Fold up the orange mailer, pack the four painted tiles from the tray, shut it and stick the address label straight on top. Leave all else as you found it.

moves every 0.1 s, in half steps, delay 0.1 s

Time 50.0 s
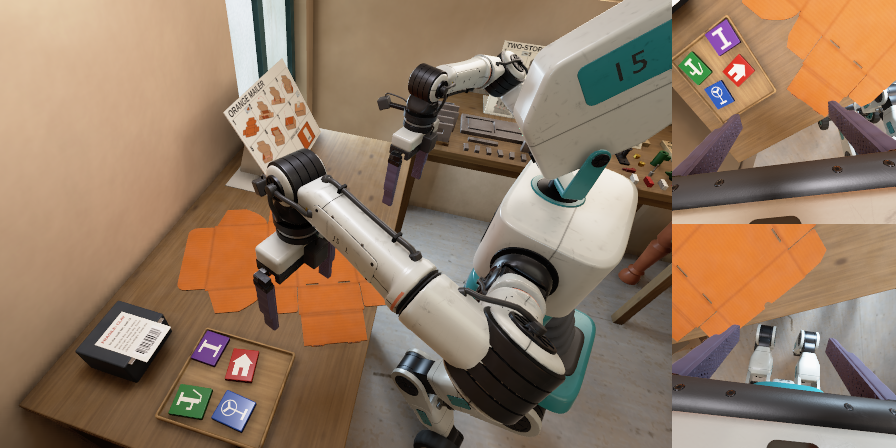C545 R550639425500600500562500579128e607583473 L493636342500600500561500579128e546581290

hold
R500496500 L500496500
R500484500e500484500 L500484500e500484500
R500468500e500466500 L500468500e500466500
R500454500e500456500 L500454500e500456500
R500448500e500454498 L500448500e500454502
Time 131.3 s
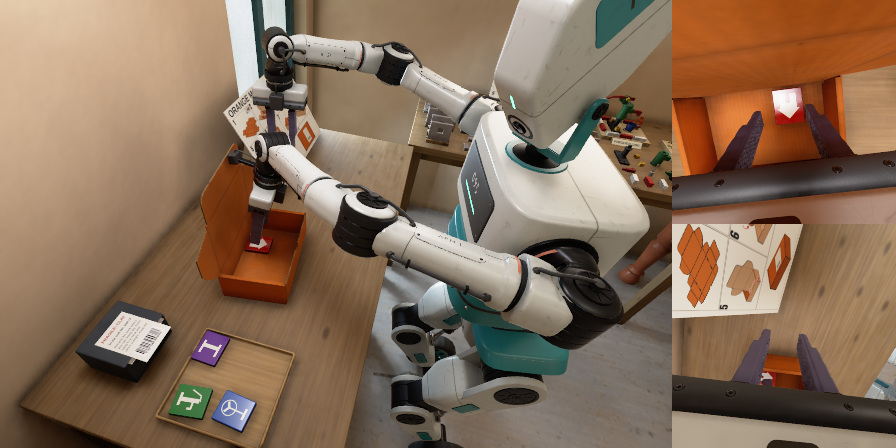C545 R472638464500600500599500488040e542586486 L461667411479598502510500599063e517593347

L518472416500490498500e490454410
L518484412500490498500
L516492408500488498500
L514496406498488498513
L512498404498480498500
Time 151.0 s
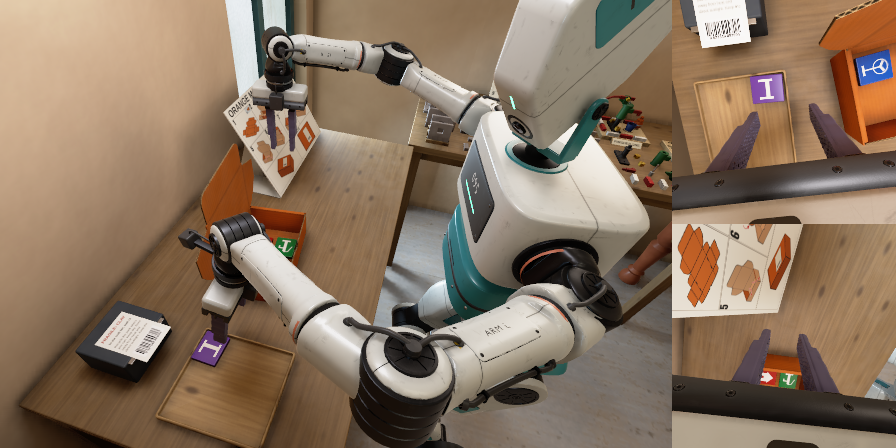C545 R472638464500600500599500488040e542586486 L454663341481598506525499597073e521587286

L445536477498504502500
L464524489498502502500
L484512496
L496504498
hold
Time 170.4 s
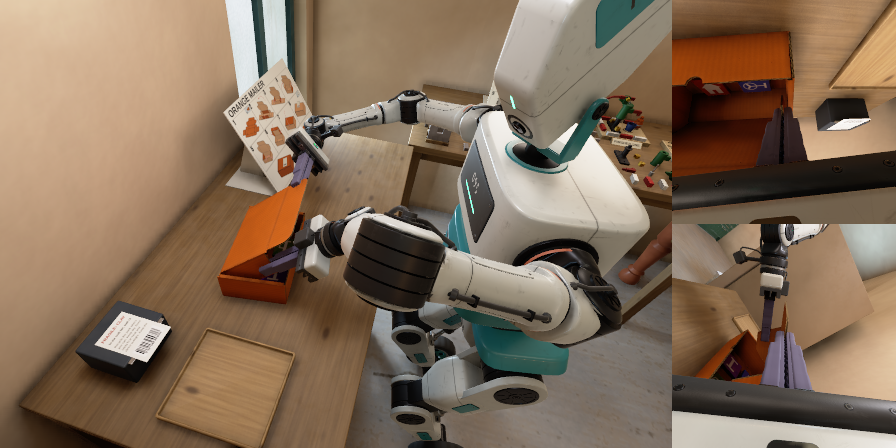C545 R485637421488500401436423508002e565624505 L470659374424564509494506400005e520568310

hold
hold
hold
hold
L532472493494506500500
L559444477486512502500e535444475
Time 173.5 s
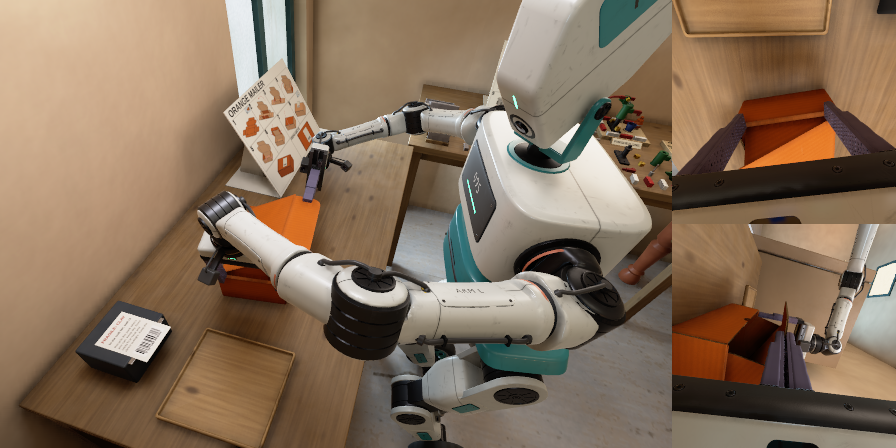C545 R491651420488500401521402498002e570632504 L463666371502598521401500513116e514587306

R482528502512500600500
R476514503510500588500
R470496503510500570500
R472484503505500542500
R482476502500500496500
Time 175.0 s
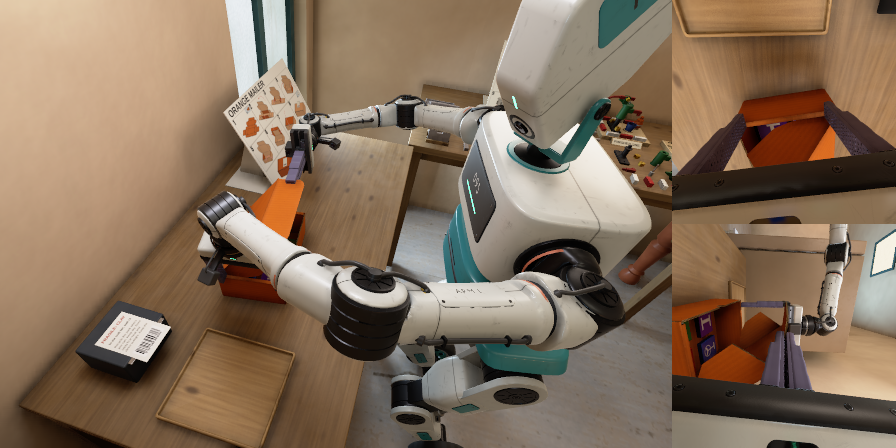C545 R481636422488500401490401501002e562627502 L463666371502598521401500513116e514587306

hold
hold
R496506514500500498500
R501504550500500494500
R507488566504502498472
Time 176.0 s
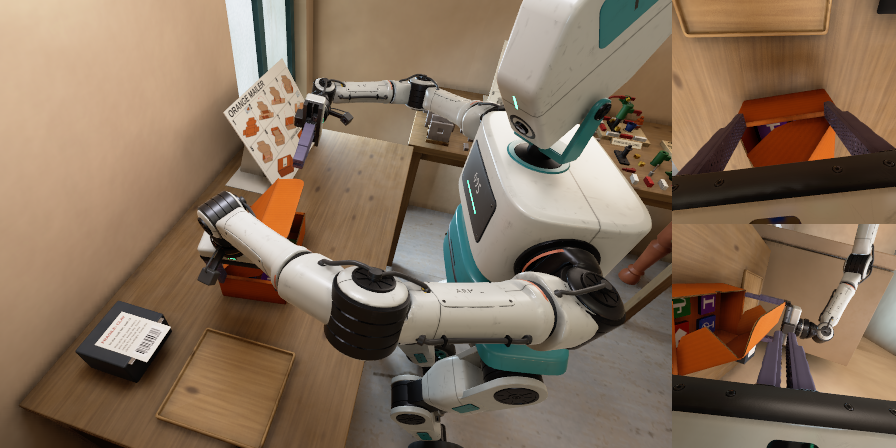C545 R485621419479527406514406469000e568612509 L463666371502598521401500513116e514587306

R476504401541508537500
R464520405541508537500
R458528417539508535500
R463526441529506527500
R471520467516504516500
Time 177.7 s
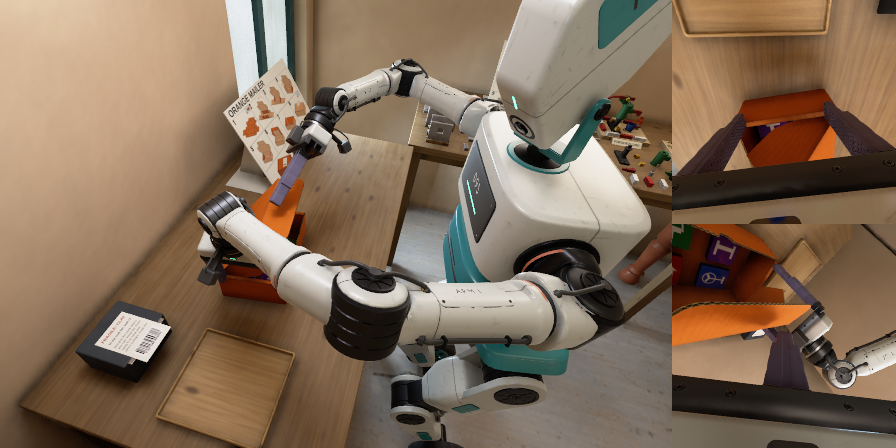C545 R475627393458550424540435435000e553600500 L463666371502598521401500513116e514587306

R511552466508490514500e490508492
R532556485517480530500e508508508
R538564493523474539500
R532570495525470545500
R516556498525470543500
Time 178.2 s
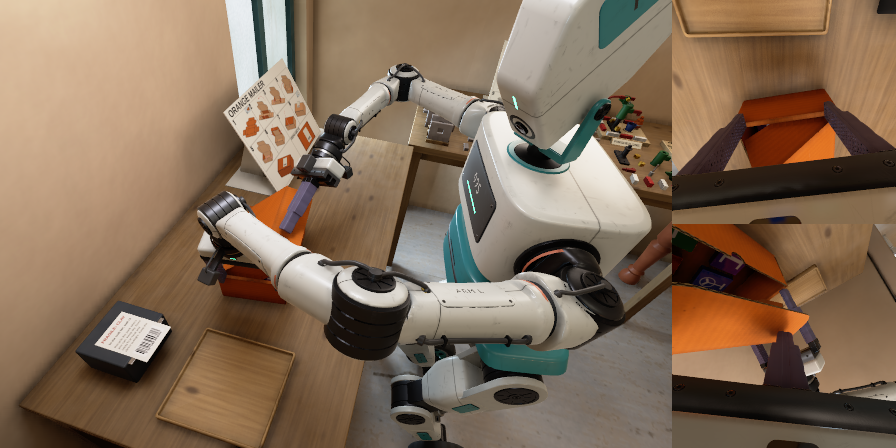C545 R482642386458550424564457436000e552603499 L463666371502598521401500513116e514587306

R498538500525472541500
R488528500525472541500
R482526502525472543500
R480526502525472543500
R482528502523472539500
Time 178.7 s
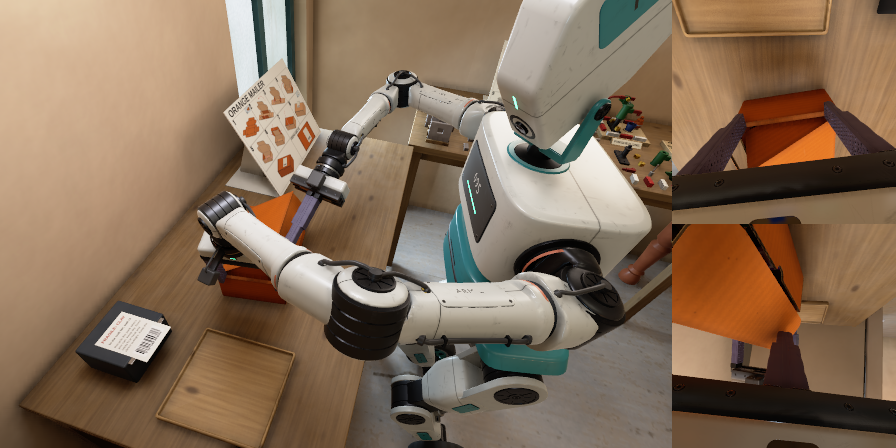C545 R483650386458550424589504454000e553608499 L463666371502598521401500513116e514587306

R490536502519478534500
R498546502515484526500
R504554502510492514500e500512498
R504554500504498506500e500512498
R500534500502500502500
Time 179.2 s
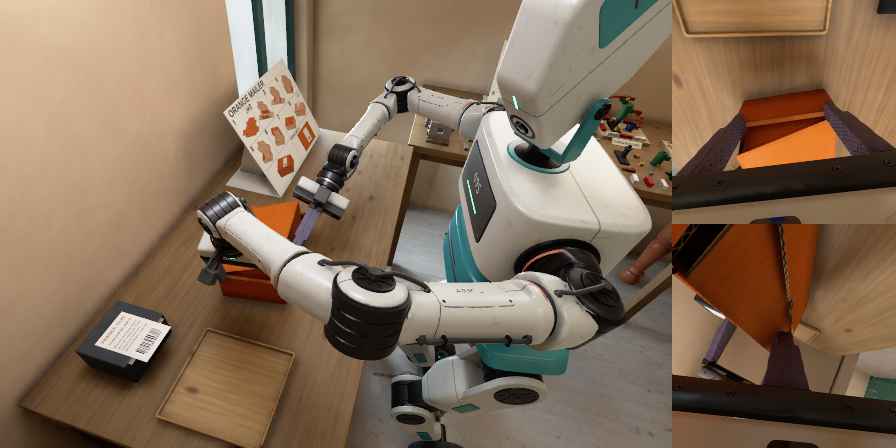C545 R484661386459550424590532472000e552612499 L463666371502598521401500513116e514587306

R496512502
R508500502
R522492503
R520466522506500490500e518482518
R511442542510496480500e518460520
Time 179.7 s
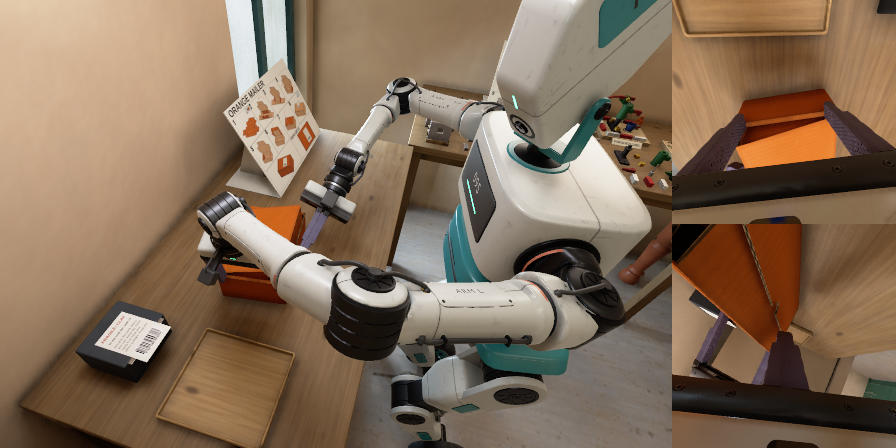C545 R489662387459551424591532472000e554613500 L463666371502598521401500513116e514587306

R499436558511494476500e516460516
R482442574513494474500e510468510
R464458587513492474500e498476500
R452476587513492474500e480480486
R459490563510494480500
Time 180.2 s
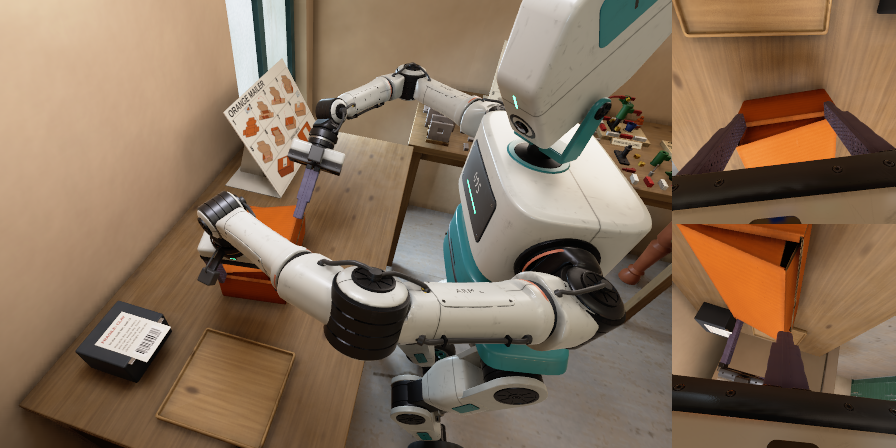C545 R485647407476567430597514480000e558604504 L463666371502598521401500513116e514587306

R479498526504498490500
hold
hold
hold
hold
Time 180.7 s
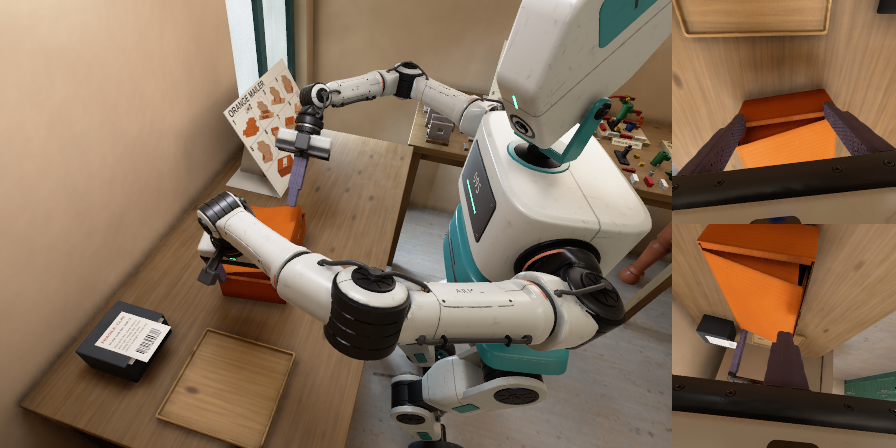C545 R482645412482571432598508482000e555602501 L463666371502598521401500513116e514587306

R496526512508498494500
R497548522518494490500
R497556524522492488500
R499554524520494488500 L500532496
R498558518512496492500 L498512494
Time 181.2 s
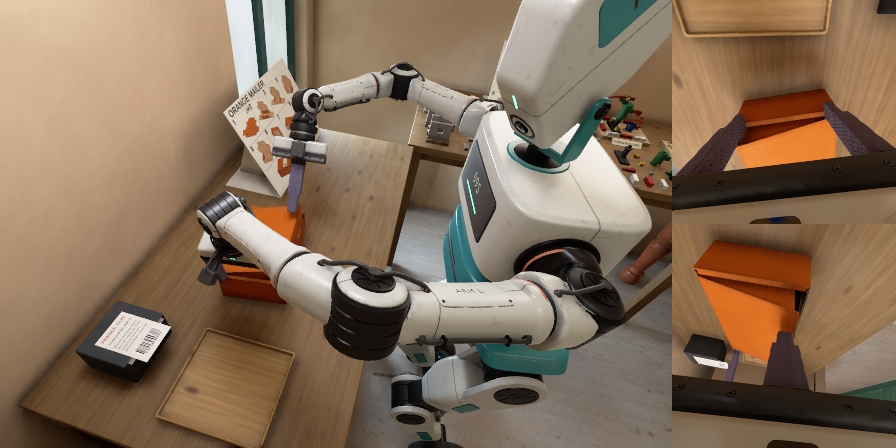C545 R482656417492581442599501488000e550602497 L463666371502598521401500513116e514587306

R498560512 L498488492
R498548508 L498460480
R500530502 L497434466500498504460
R500516500 L495432448502502514460
L486442432503504524460e540456421
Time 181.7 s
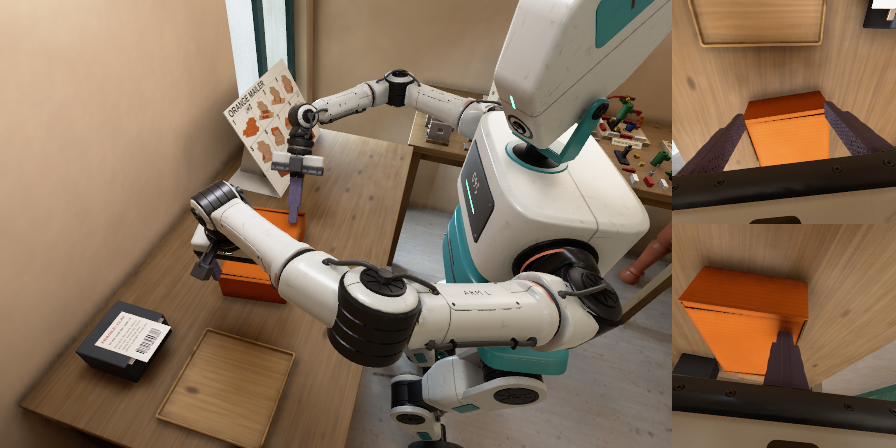C545 R482665419493582443599500488000e550606497 L462656365500598520401497513117e516583303

L470456425503506530460
L456468425503506530460
L442484429503506530460
L430498434503506532500
L425512440503506530500
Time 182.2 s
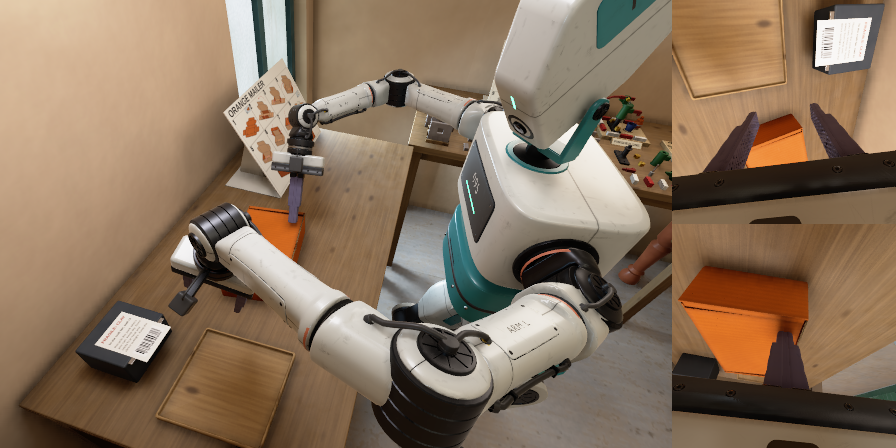C545 R482665419493582443599500488000e550606497 L451647345473593523407468518069e526577283

L423524448505506530500
L423536456505506532500
L427544464503504532500
L445540477503504524500
L468532491502502516500
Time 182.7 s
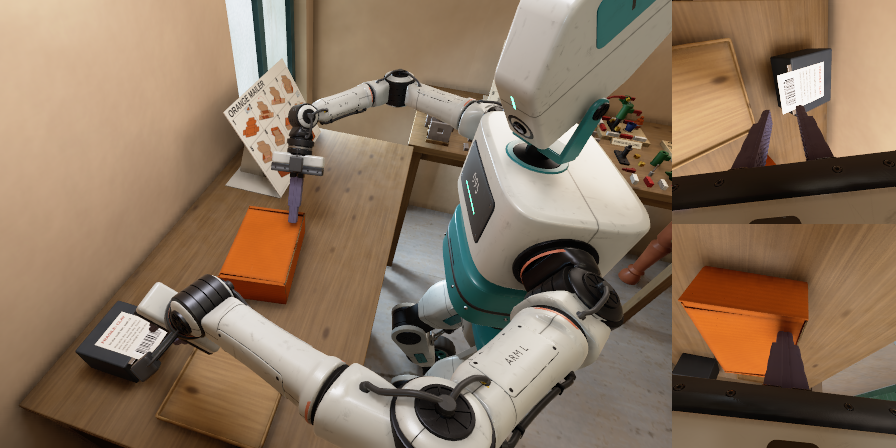C545 R482665419493582443599500488000e550606497 L431655332449581529421443521037e529587275

L484518496
L496508500500500502500e500496502
hold
hold
L498500500
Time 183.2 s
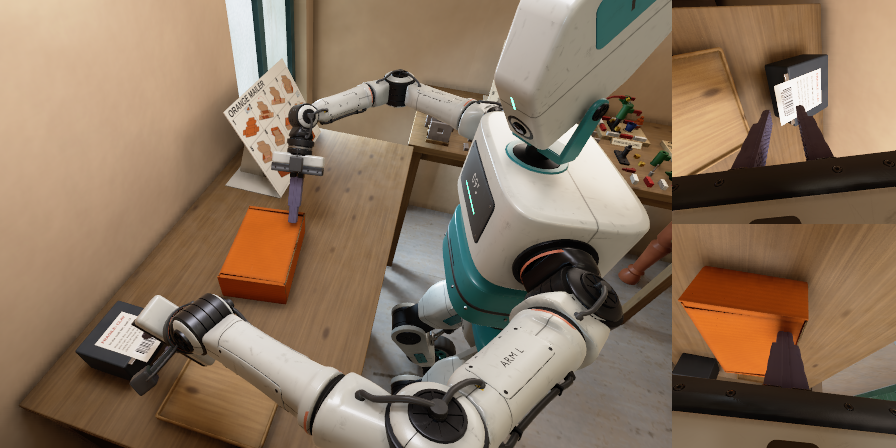C545 R482665419493582443599500488000e550606497 L428658331445578530424439521037e528589274

hold
L492510502
L482526508
L474536513
L472540513
L478530508
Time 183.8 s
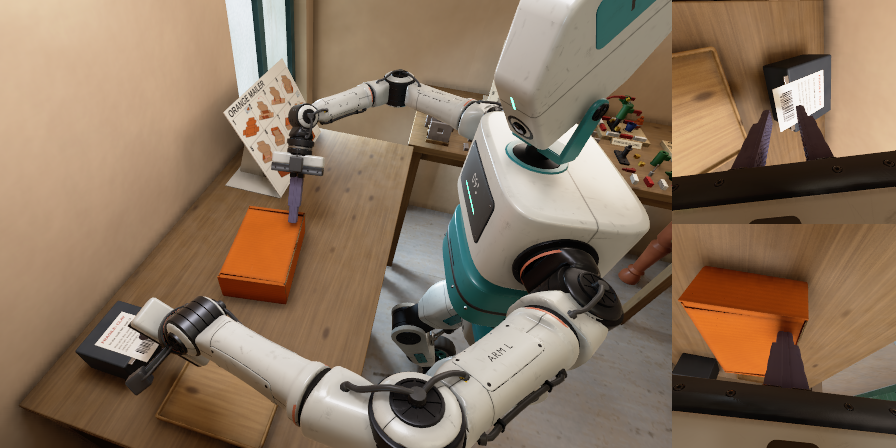C545 R482665419493582443599500488000e550606497 L423665333445578530424439521037e524593279

L490514504
hold
hold
L500502498500500500464
hold
L498502500
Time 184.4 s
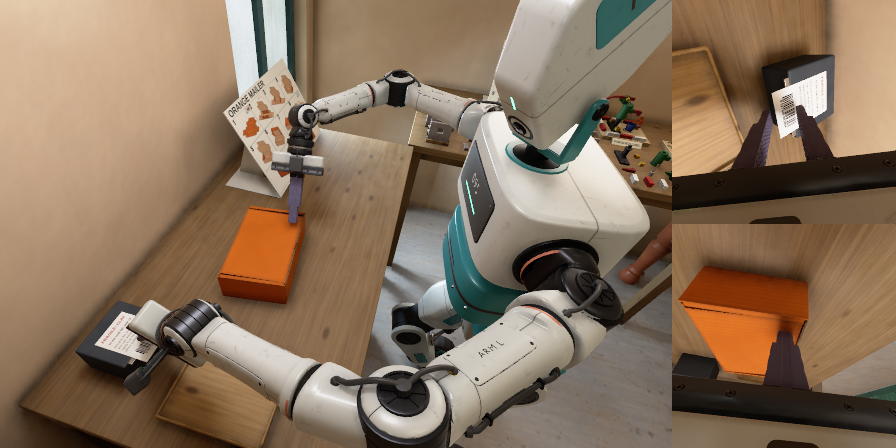C545 R482665419493582443599500488000e550606497 L422666334445578530424439521037e523595280

hold
hold
hold
L502512500
L500492500
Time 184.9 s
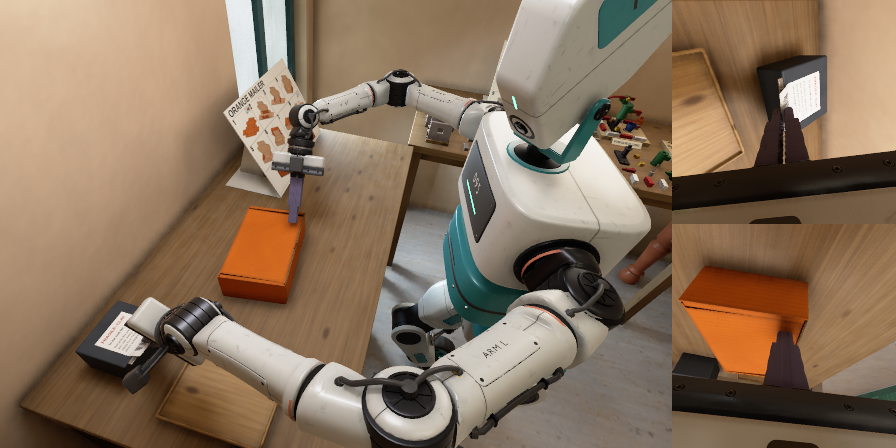C545 R482665419493582443599501488000e550606497 L422663334443576530426436521004e524593279

L500470500
L500444500
L490418510
L489410522
L513424532e508454508
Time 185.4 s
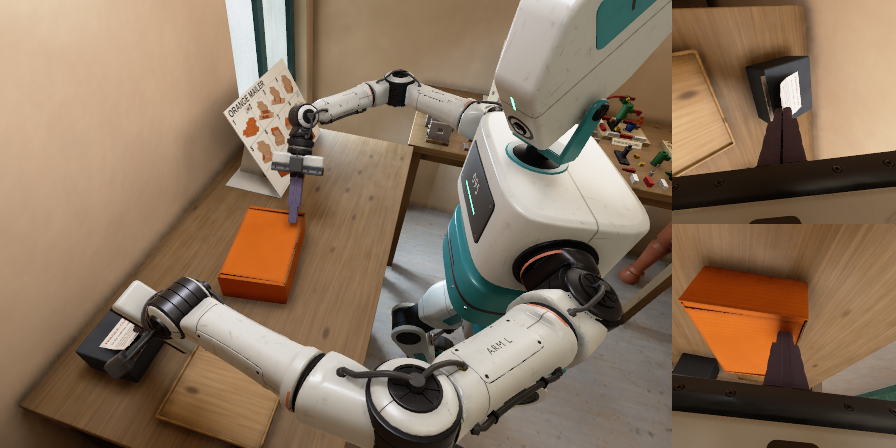C545 R482665419493582443599500488000e550606497 L420651335445578530424438521000e524589281

L557456537500496500500
L585482540500494502500
L591492548500496502500
L585494556500496500500
L579494562500494500500
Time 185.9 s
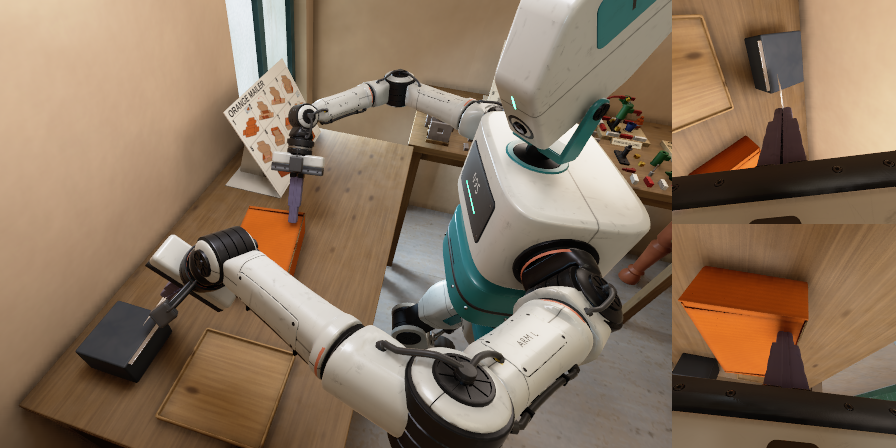C545 R482665419493582443599500488000e550606497 L436639345443577528424437519000e530577277

L576496570500494500500
L568500576502496500500e495468532
L558502583502496500500
L552506589500494500500
L542508595
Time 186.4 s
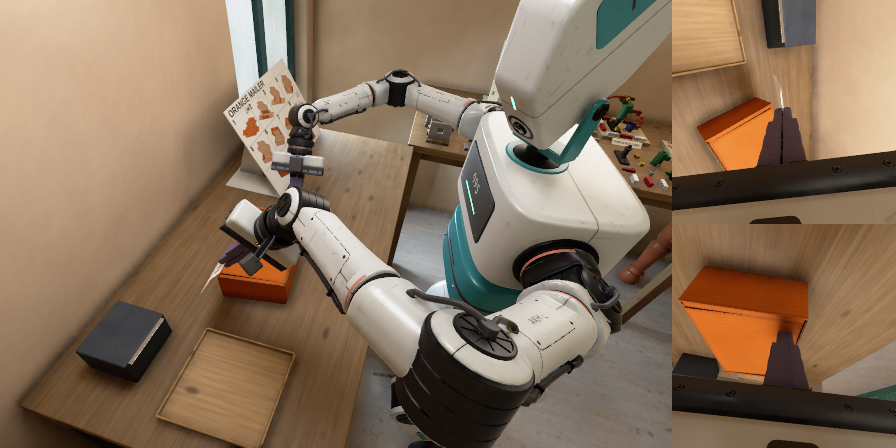C545 R482665419493582443599500488000e550606497 L456638365440576525424436515000e530569283

L534512597502496502500
L524514599502494502500e472488595
L516516602500494502500
L510516588
L505514560502498500500
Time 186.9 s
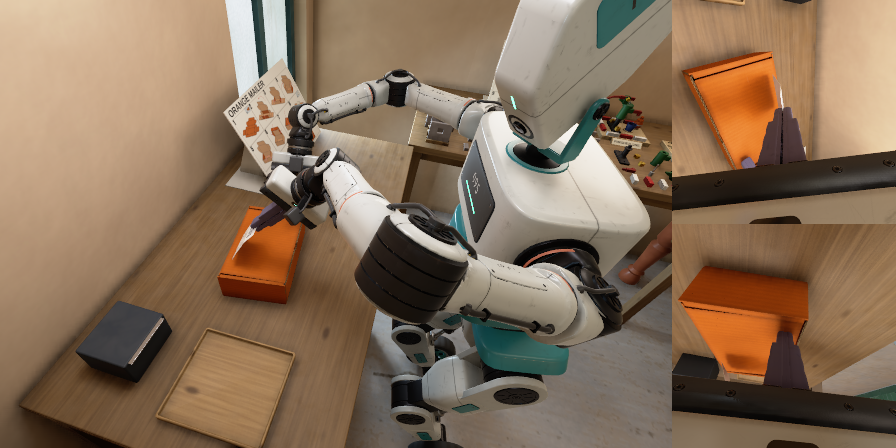C545 R482665419493582443599500488000e550606497 L465640393438575522425435510000e522565309

L501508534
L498504514
hold
hold
hold
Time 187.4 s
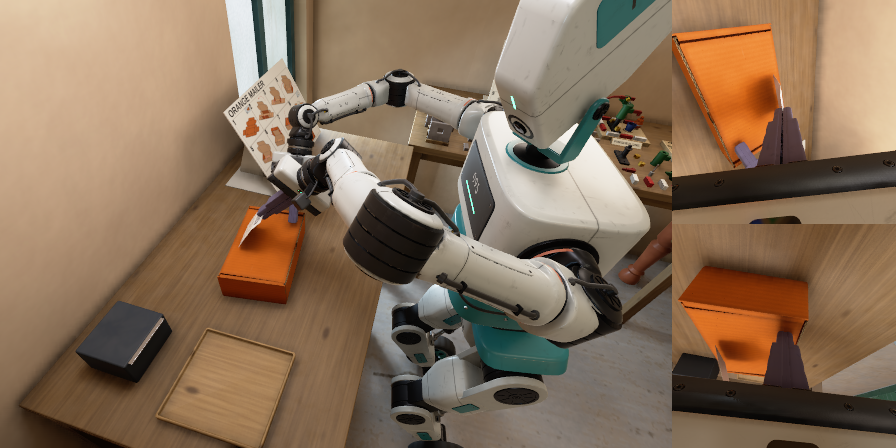C545 R482665419493582443599500488000e550606497 L466642402437575522425435509000e520567317

hold
L498502498
L496502498
hold
L498502500
hold
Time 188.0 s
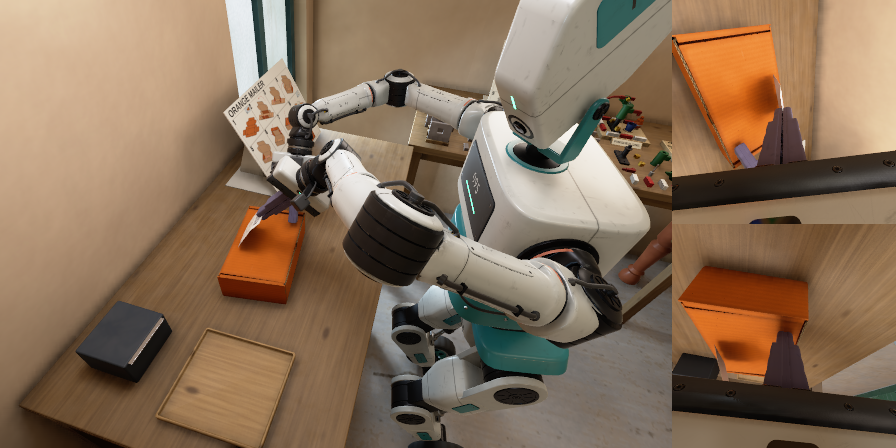C545 R482665419493582443599500488000e550606497 L466643402437575522425435509000e520567317

hold
R488486502 L502516500
R474468503502500500520 L506530500500498500500
R448468495500500500500 L518542500500498502500
R428484486 L530550497500500504500e494512514
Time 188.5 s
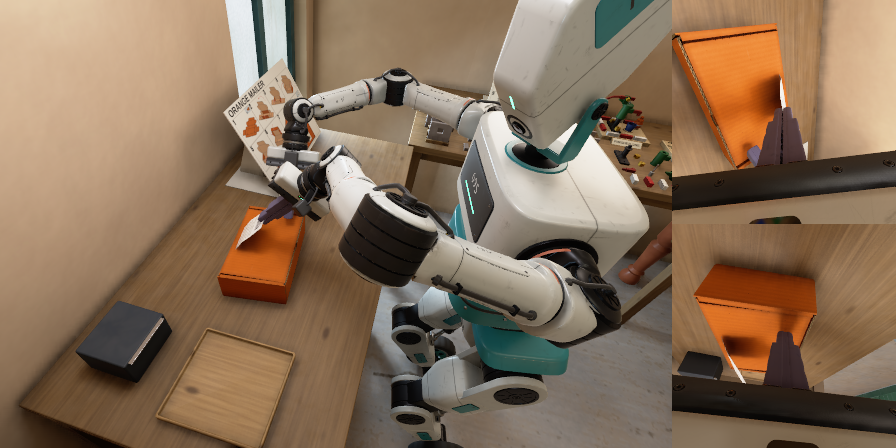C545 R477661419493582443599500488000e548605496 L467647401437575522425434508000e519568318

R425496470 L534554495500500506500
R433502454 L532548495
R451504437e458494431 L528542497500500504500
R466510429 L522538498500500504500
R481524450 L514524500
